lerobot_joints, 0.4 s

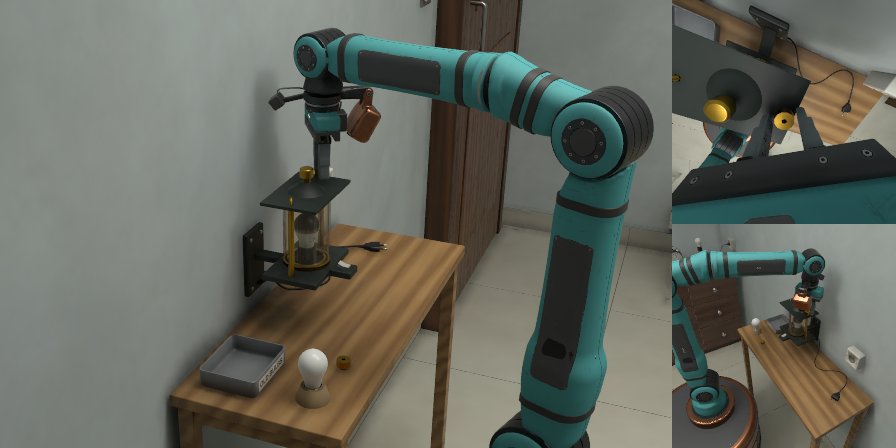R joints 37 -8 100 0 87 127, 475 -309 1033, 0 0 -100, 28 -96 1, 34. Camera 335 1326 1662, 6 -91 -41, -100 -7 1
{"j1.pos": 36.7, "j2.pos": -7.9, "j3.pos": 100.2, "j4.pos": 0.0, "j5.pos": 87.2, "j6.pos": 127.0, "grip.pos": 31}

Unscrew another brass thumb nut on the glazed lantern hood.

{"j1.pos": 36.8, "j2.pos": -7.8, "j3.pos": 100.2, "j4.pos": 0.0, "j5.pos": 87.3, "j6.pos": 132.8, "grip.pos": 31}
